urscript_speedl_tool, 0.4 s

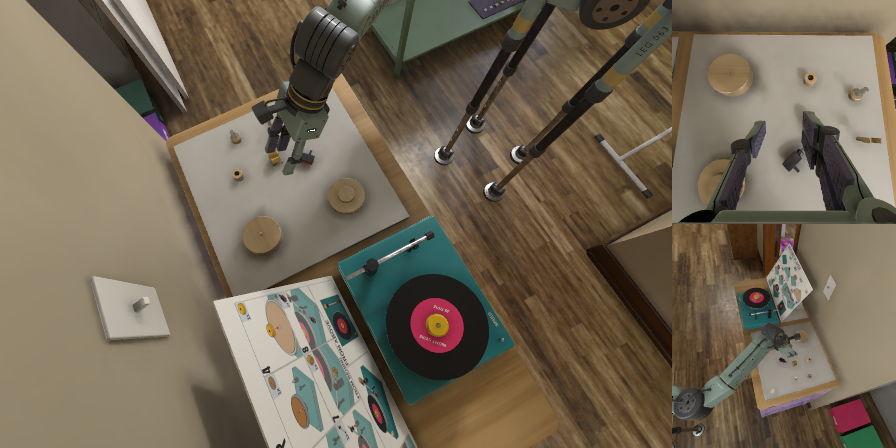R -126 587 320, -40 89 -21, -45 0 89, 46. Base. Camera 683, -4 96 29, 100 4 0

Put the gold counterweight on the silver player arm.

speedl(in_tool([0.008, 0.107, 0.055, 0.00, 0.00, 0.00]), a=5)
rq_move(157)
set_base([0.000, 0.000, 0.000])
